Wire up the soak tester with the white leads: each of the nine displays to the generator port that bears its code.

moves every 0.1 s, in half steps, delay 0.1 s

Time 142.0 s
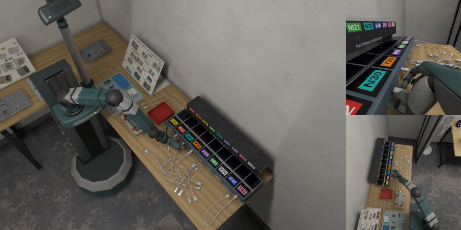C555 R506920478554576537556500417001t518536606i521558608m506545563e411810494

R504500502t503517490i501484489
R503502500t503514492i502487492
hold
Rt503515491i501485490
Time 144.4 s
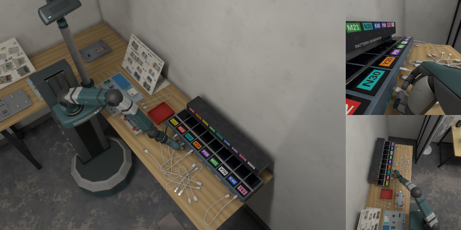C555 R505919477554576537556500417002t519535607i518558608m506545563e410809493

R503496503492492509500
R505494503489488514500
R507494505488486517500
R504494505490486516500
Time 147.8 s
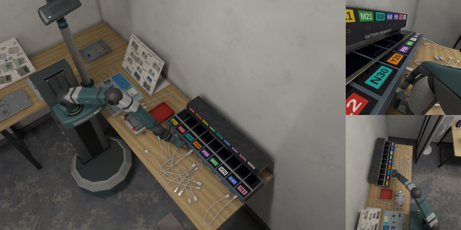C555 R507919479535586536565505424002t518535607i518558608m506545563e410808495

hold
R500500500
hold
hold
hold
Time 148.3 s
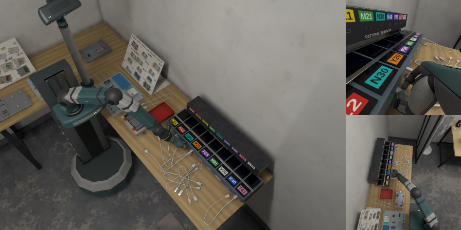C555 R507919479536586536565505424002t519535607i518558608m506545563e410808495

Rt501513493i502489494
Rt500502499i500498499
Rt500498500i500502500
Rt500496500i499504500
Rt500494500i499507500m500499502
Rm500499505
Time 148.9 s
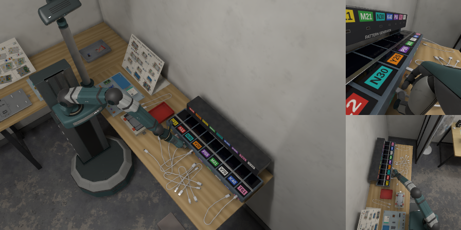C555 R507919479536586536565505424004t519534607i518559608m506545563e410808495

Rt499498500m500500506
Rt499500499m500500506
Rm500500506
R500502497m500499505
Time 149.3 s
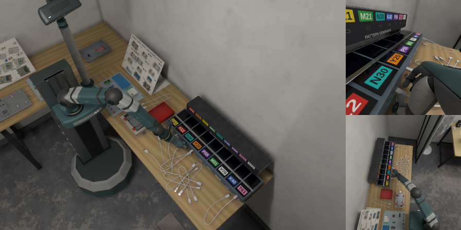C555 R507919479536586536565505424010t518529607i517565608m506545569e410808495

R499506496500502500500
R492510491
R487510490500502500500m500500501
R487508490500502500500
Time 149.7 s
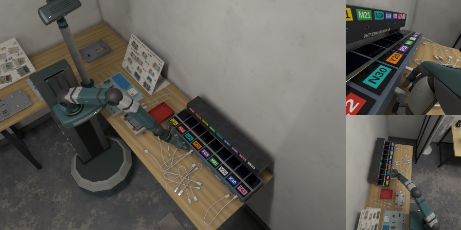C555 R506920478536586536564505423009t518530606i517565608m506544574e410808494

R492506494
hold
hold
hold
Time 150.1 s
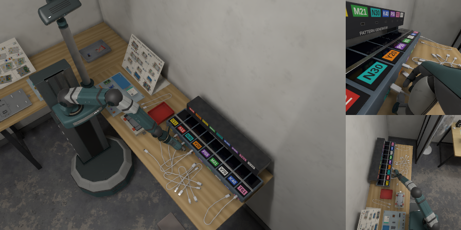C555 R505921477536586536563505423009t518530606i517565608m506544574e410809493

R497498500t500505500i501495500
R496496501
Ri501495500
Ri500495500
Ri500495500
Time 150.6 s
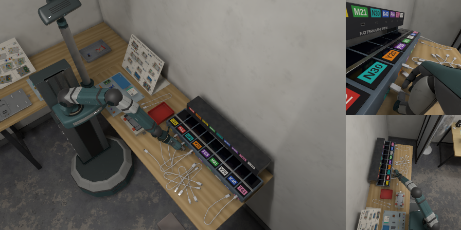C555 R504921477536586536563505423003t518534606i518560608m506544574e410808493

Rt500501500i500495500
Rt500502500i501495500
Rt501502499i501497498
Rt501509494i502491493m500500497
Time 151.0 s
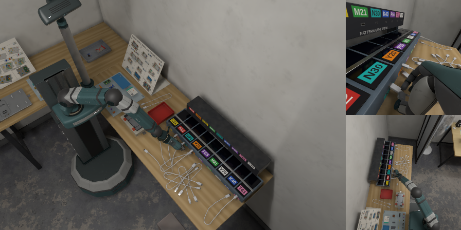C555 R504921477536586536563505423000t517535607i518556609m506544574e410808493

Rt502516489i503485488
Rt502518489i504483488m500500497
Rt502519489i504482488m500500497
Rm500500497
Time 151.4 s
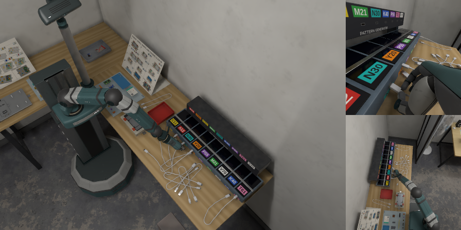C555 R504921477536586536563505423000t518535606i519556608m506544571e410808493

Ri504481487m500500497
Rm500500497
hold
Ri504481486m500500497
hold
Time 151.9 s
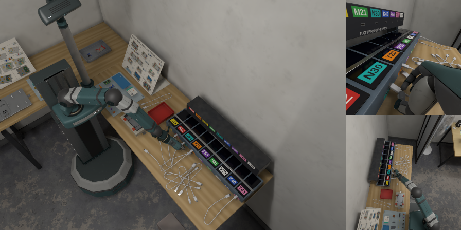C555 R504921477536586536563505423000t518535606i519556609m507544566e410808493

R503500500m500500497
R506498501
R510496502
R512496505m500501499
R515496509500498500500
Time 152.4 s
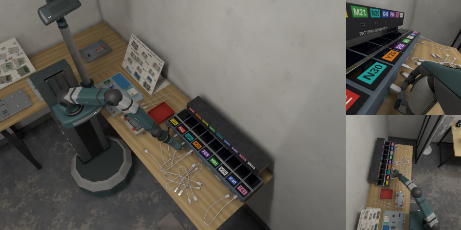C555 R504921477536586536563505423000t517535606i518556609m507544563e410808493

R516498510
R513498510
R513498510
hold
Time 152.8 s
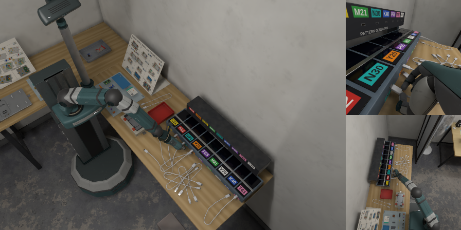C555 R505921477536586536564506423001t514535607i519556609m507545563e410809494

hold
R510496502
hold
hold
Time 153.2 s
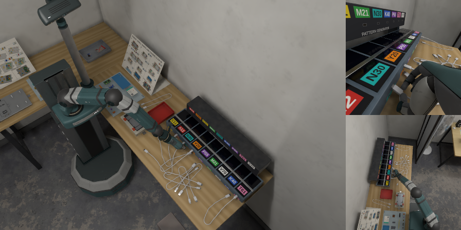C555 R505921478536586536564506423001t513534607i519556609m507545563e410809494

hold
R513494503
R514492504
R517492505
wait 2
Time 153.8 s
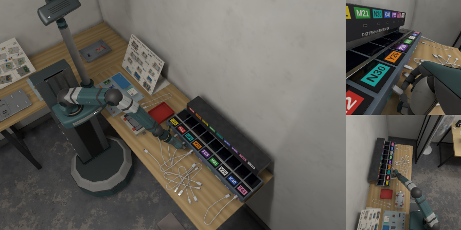C555 R506920478536586536564506423001t512534607i519556609m507545563e410809494

hold
R514494504
R515492503
R518492503
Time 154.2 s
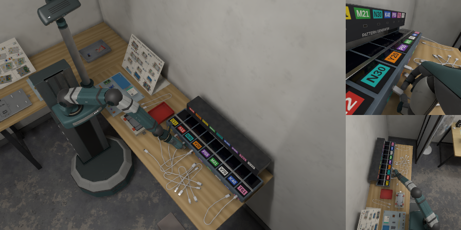C555 R506920478536586536564506423001t511534607i519556609m507545563e410808494

R514496501
R511496501
hold
hold
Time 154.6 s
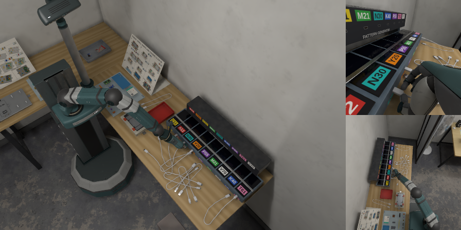C555 R507919478536586536564506423001t511534607i519556609m507545563e410808494

hold
R507500499t505511495i502490494
R505500496t500501500i500499500
R502500496t499498500i499502500
R501500494t500495500i499505500
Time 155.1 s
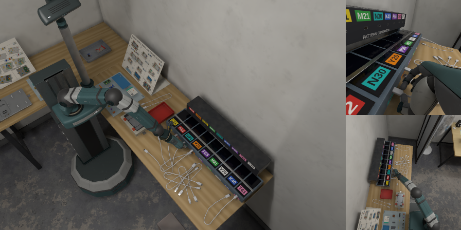C555 R507919478536586536564506423001t511534607i520556609m507545563e410808494

R498502494t502492500i499510499m500499503
Rt505492501i499508499m500499507
Rt506499500i499504499m500498507
Rm500500506
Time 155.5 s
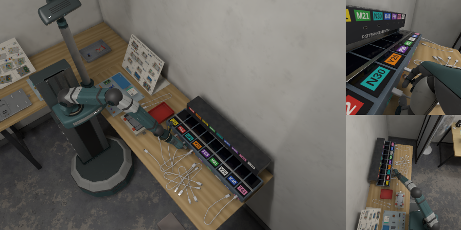C555 R507919478536586536564505423012t512527607i518564608m507544566e410808494

Rt503503499m500500505
hold
R500498500t500496500i499505500
R499494498m500500501
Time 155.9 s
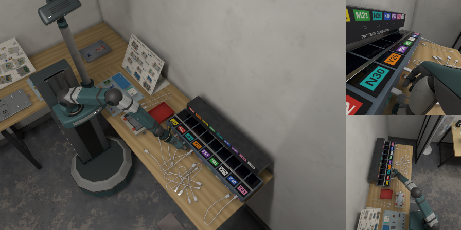C555 R507919477536586536564505423010t517529606i518565608m507543573e410808494

R497488497500502500500
R492476494
R488470492500502500500
R487470490500502500500
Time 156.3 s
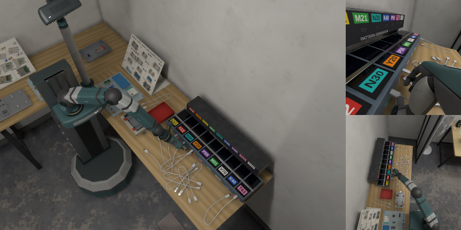C555 R506916477536586536563505423017t517525607i517570608m507543574e409806494

R489478493
R495488497
hold
hold
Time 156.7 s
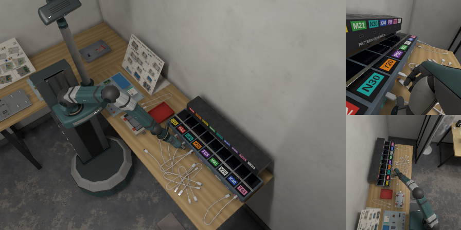C555 R504912475537586535563505422017t517524607i517570608m507543574e407801493

B501500500
B507500500
B520500500
B534500500
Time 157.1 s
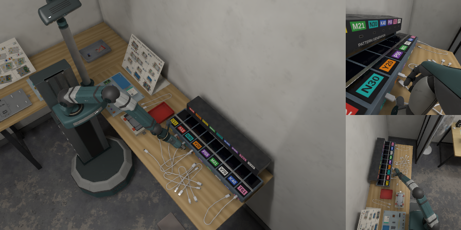C555 R506911473537586535563505422017t517524607i517570608m507543574e410801491

R503504495 B547500499
B556500499
B562500499
B565500499
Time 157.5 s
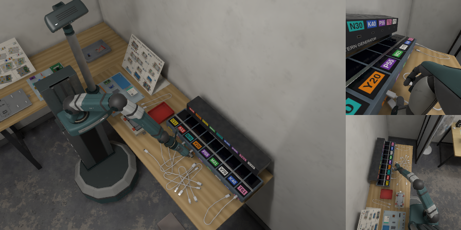C555 R518912458537586535562505422017t517524607i517570608m507543574e419801479

B563500499
B558500500
B548500500
B537500500
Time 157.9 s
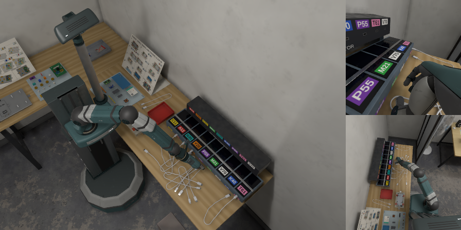C555 R534912438536586535562506422017t517524607i517570608m507543574e435801459

B523500499
hold
hold
hold
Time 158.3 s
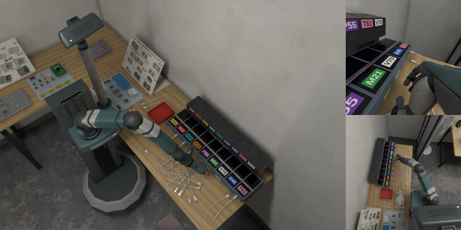C555 R539912431537586535562506422017t517524607i517570608m507543574e442801450

hold
hold
hold
hold
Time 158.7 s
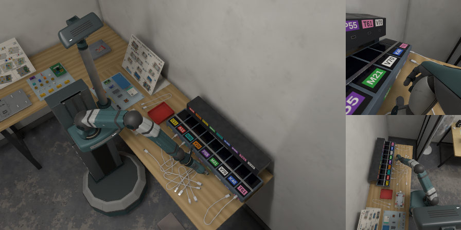C555 R538912432537586535562505422017t517524607i517570608m507543574e442801450

hold
R495494507498498501500
R490488516496494501500
R483480532493488501500
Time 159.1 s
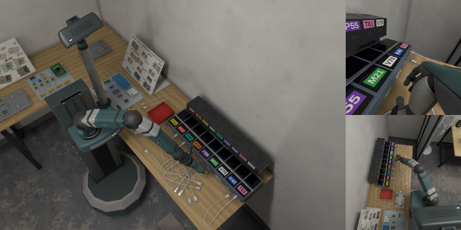C555 R537911433536587535564505423017t517524607i517570608m507543574e441799451

R478476552491482502500
R472476580487474503500
R469480601483466504500
R467486617480460504500
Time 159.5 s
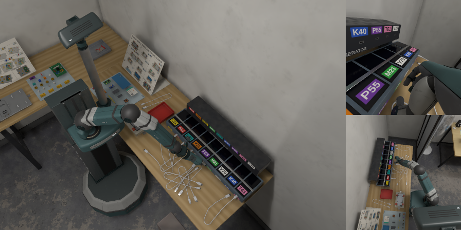C555 R532907445530590533574500433017t517524607i517570608m507543574e439793455

R467494627480458504500
R464498633478456502500
R460498634478454502500
R452500635479454499500
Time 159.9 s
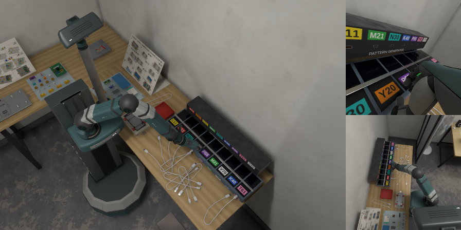C555 R524905473518595525592492463017t517524607i517570608m507543574e437786469

R446500632479452499500
R439500630477452498500
R435498626477450498500
R427500622477450498500
